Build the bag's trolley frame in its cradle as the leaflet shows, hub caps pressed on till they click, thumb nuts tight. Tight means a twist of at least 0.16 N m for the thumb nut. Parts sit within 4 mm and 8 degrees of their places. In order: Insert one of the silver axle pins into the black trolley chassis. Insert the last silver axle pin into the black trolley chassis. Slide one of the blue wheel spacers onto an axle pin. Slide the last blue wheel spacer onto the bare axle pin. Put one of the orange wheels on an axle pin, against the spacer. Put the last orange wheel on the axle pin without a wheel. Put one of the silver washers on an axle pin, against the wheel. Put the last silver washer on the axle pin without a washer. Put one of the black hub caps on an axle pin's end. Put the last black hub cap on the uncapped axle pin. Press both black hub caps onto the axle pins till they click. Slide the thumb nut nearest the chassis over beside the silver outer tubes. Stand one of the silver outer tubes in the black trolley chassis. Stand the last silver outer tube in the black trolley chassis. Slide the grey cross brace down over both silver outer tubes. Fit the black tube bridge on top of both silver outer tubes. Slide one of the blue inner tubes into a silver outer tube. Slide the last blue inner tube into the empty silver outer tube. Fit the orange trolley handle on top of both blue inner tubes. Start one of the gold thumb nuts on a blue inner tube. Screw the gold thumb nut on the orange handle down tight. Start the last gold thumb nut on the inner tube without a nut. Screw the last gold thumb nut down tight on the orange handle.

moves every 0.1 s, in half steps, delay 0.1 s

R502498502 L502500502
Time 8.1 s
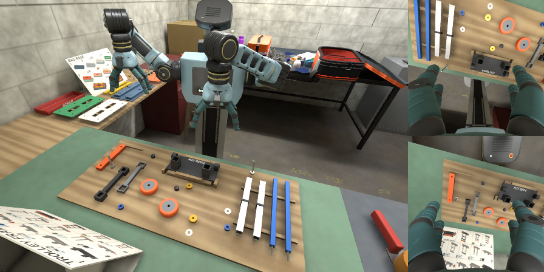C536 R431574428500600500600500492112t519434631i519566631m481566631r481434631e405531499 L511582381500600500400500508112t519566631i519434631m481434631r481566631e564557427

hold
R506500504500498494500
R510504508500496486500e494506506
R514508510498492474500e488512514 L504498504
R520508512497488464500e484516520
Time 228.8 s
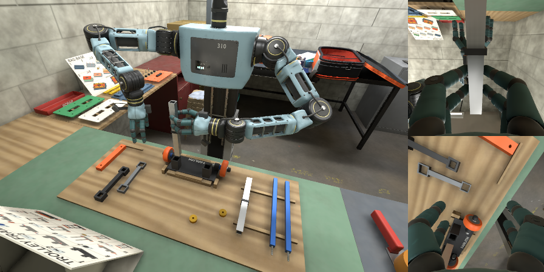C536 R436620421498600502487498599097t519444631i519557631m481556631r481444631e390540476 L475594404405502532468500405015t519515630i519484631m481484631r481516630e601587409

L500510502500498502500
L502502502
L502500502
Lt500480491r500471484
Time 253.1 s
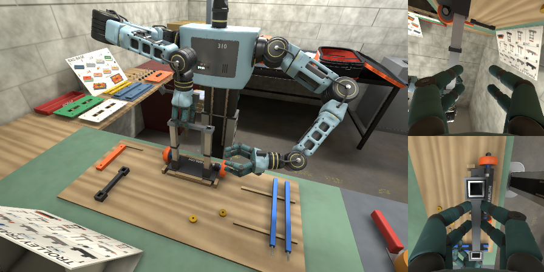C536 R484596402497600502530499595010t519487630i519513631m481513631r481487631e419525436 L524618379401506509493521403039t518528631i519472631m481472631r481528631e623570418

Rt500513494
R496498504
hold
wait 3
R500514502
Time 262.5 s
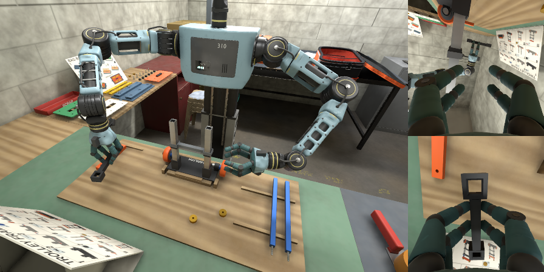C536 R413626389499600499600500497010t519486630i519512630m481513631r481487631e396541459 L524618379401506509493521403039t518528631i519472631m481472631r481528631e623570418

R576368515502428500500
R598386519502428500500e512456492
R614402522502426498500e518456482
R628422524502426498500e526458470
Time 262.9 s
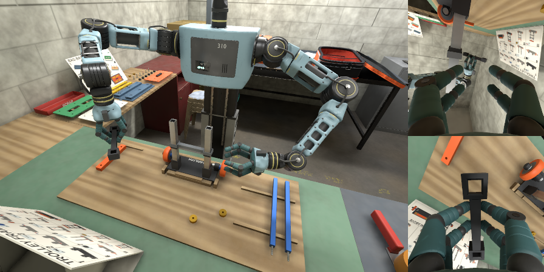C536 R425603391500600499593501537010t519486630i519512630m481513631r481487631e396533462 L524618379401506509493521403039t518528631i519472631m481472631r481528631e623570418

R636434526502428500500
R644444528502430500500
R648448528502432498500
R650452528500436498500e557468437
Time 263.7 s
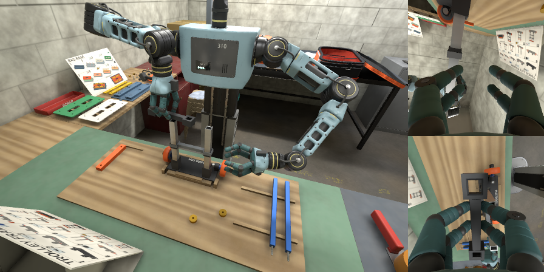C536 R472584399500600499541501591010t519486630i519512630m481513631r481487631e411521445 L524618379401506509493521403039t518528631i519472631m481472631r481528631e623570418

R556538513e534512468
R522536508e512514484
R504520506500498496500
hold
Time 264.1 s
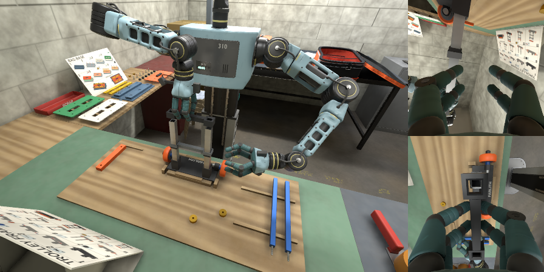C536 R485588401500600499532501595010t519486630i519512630m481513631r481487631e419521438 L525618379401506509493521403039t518528631i519472631m481472631r481528631e623570418

hold
R500500502500500500500
hold
R498502502
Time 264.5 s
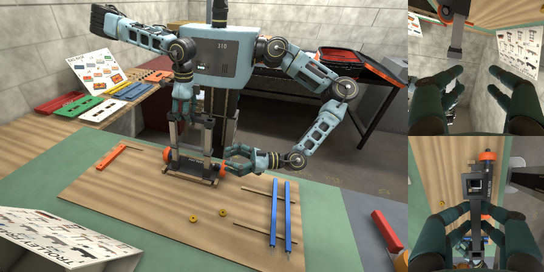C536 R486589402501600499532500595010t519486630i519512630m481513631r481487631e418522438 L524618379401506509493521403039t518528631i519472631m481472631r481528631e623570418

R496506504500502498500
R496510504502504498500
R496512504
R498512504
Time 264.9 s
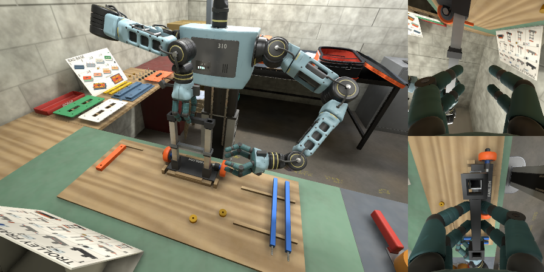C536 R485590402502600500533500595010t519486630i519512630m481513631r481487631e418522438 L524618379401506509493521403039t518528631i519472631m481472631r481528631e623570418

R500514504
R500514504
R500514504
R498512502
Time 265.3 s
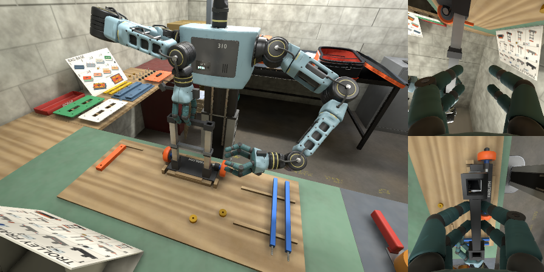C536 R485593402502600501533499594010t519486630i519512630m481513631r481487631e418523438 L524618379401506509493521403039t518528631i519472631m481472631r481528631e623570418

R498512502
R498514502
R498514504
R498510504
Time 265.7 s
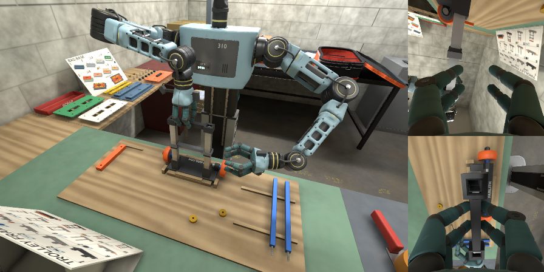C536 R485595402502600500533499594010t519486630i519512630m481513631r481487631e418525437 L524618379401506509493521403039t518528631i519472631m481472631r481528631e623570418

hold
R498498502
hold
hold
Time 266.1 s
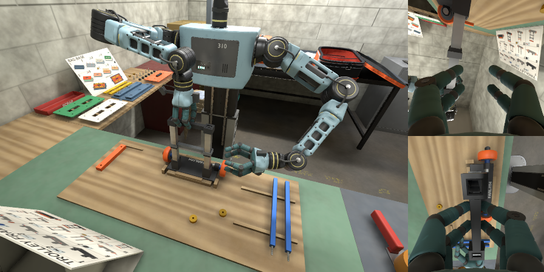C536 R485596402502600500533499594010t519486630i519512630m481513631r481487631e418525437 L524618379401506509493521403039t518528631i519472631m481472631r481528631e623570418

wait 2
R500500504
Rt500508497i500486494m500485494r500515493
Rt500501499i500498499m500497499r500503499
Rt500498500i500502500m500502500r500498500
Rt500497500i500504500m500504500r500496500
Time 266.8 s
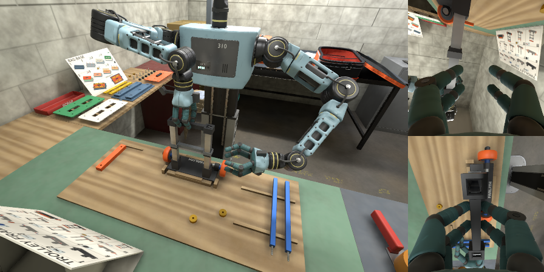C536 R485596402502600500533499594012t519485630i519514631m481514631r481486631e418525437 L524618379401506509493521403039t518528631i519472631m481472631r481528631e623570418

Rt500494500i500508500m500508500r500492500
Rt500492501i500508500m500508500r500492500
Rt500496501i500505500m500505500r500495500
hold
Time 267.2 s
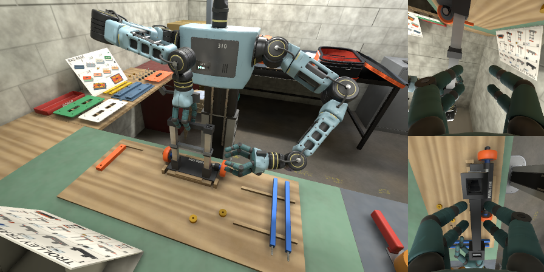C536 R485596402502600500533499594027t519478630i519521631m481521631r481478631e418525437 L524618379401506509493521403039t518528631i519472631m481472631r481528631e623570418

hold
hold
R498480504t500490500i500510500m500510500r500491500 L510504488506500492500t500494500i500505500m500505500r500495500
R498462504t500488500i500512500m500512500r500489500 L522512472512498480500
R498446502 L535520449521496464500t500494500m500505500r500495500
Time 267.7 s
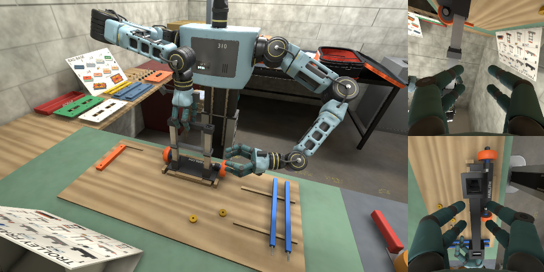C536 R485594402502600500533499594037t519473631i519526631m481527631r481473631e418525437 L525618378401508509493523403034t518525631i519474631m481474631r481526631e623569418

R498444502 L545524437529492450500t500496500i500504500m500505500r500495500
R498460502 L549528429537486435500i500504500m500504500r500496500
R498478502 L551528427541482427500t500496499i500505499m500505499r500495499
L547526427541474423500t500491496i500513496m500513495r500488496
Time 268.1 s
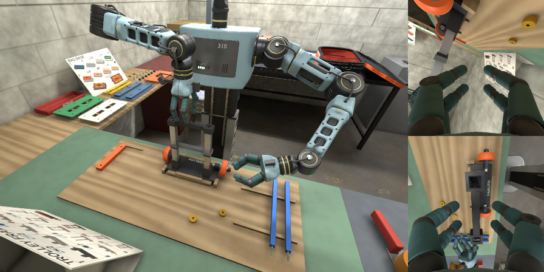C536 R485586402502600500533499594051t519466631i519533631m481534631r481467631e418522439 L533624367407536509507540409024t518520631i519479631m481480631r481520631e623565415

L545524429539468421500t501500500i500501500m500501500r500499500
L543524431537462421500t500503501m500497501
L543524433533460420500i500495502r500505502
L543526433527456420500
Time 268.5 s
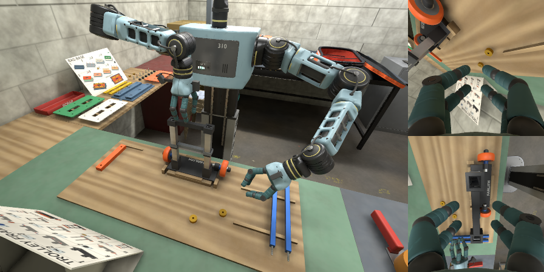C536 R485586402502600500533499594051t519466631i519534631m481534631r481467631e418522439 L541629355430571507543549424019t519518631i519483630m481483630r481517630e621559409

L543526431521452420500
L545530427515448422500
L547534425511448424500
L549540425505450430500
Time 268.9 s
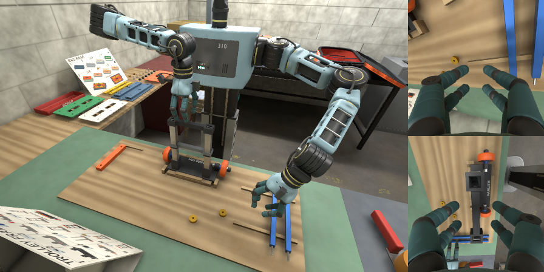C536 R485586402502600500533499594051t519466631i519534631m481534631r481467631e418522439 L550635342467594503579530447022t518519631i519481631m481481631r481519631e612556400

L545546429501456440500
L535550447497470458500
R500498504 L522550470498484476500
L510536490
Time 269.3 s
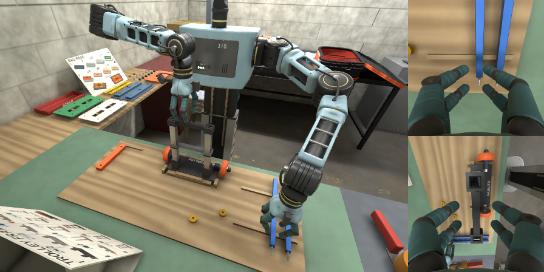C536 R485586401502600500533499594051t519466631i519534631m481534631r481467631e418522439 L558643330497600501595503468022t518519631i519481631m481481631r481519631e597557392

hold
hold
hold
hold
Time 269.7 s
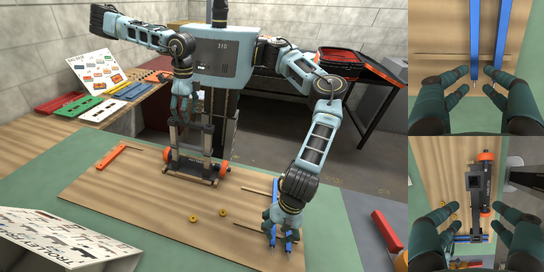C536 R486586402502600500533499594051t519466631i519534631m481534631r481467631e418522439 L559646329500600500595500469022t518519631i519481631m481481631r481519631e594559391

hold
hold
L496500504
hold
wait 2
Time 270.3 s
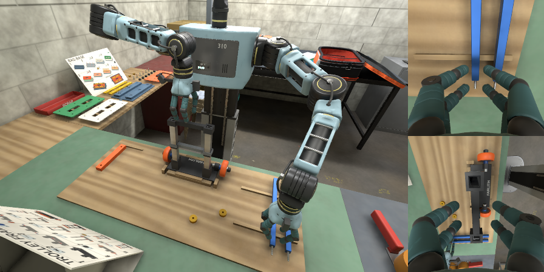C536 R485586402502600500533499594051t519466631i519534631m481534631r481467631e418522439 L559647329500600500595500469022t518519631i519481631m481481631r481519631e593560391

L498510502
L496524502
L496536502
L498538502
L498536502
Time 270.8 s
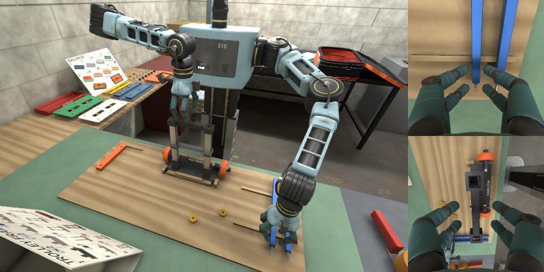C536 R485586402502600500533499594051t519466631i519534631m481534631r481467631e418522439 L559650329500600500595500469022t518519631i519481631m481481631r481519631e591562390

L500528504
L498518504
hold
hold
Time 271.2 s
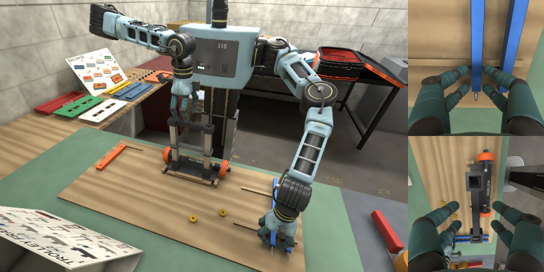C536 R485586402502600500533499594051t519466631i519534631m481534631r481467631e418522439 L558656329500600500595500469022t518519631i519481631m481481631r481519631e589565390

hold
hold
Lt500495500i500504500m500505500r500495500
hold
Lt500495500i500504500r500495500
